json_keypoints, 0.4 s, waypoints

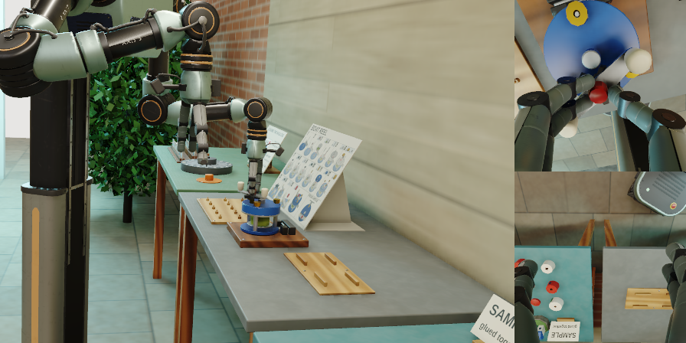R 384 -371 349, 3 0 -100, -50 87 -1, 126, tips 0 -75 146, 12 74 147, -12 74 147. L 360 275 153, 0 0 -100, 13 -99 0, 13, tips 0 16 146, 12 -14 147, -12 -14 147. Base. Camera 739 -1454 519, -21 96 -18, 97 22 7
{"right": {"points": [380.7, -371.0, 469.3, 420.4, -433.9, 350.1, 347.2, -307.5, 348.6], "thumb": [0.0, -74.9, 145.6], "index": [11.5, 73.7, 146.7], "middle": [-11.5, 73.7, 146.7]}, "left": {"points": [360.4, 274.9, 272.7, 362.3, 258.7, 152.7, 358.1, 291.3, 152.7], "thumb": [0.0, 15.9, 146.3], "index": [11.5, -13.7, 147.2], "middle": [-11.5, -14.5, 147.1]}, "base": [0.0, 0.0, 0.000]}

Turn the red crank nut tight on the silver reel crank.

{"right": {"points": [380.9, -371.5, 469.1, 420.6, -434.3, 349.9, 347.4, -307.9, 348.4], "index": [11.5, 73.6, 146.8], "middle": [-11.5, 73.6, 146.8]}, "left": {"points": [358.8, 275.3, 272.5, 352.2, 268.1, 152.5, 365.0, 283.4, 152.5], "thumb": [0.0, 6.6, 142.3], "index": [11.5, -7.3, 144.4], "middle": [-11.5, -9.5, 144.9]}, "base": [-0.7, -0.1, 0.001]}
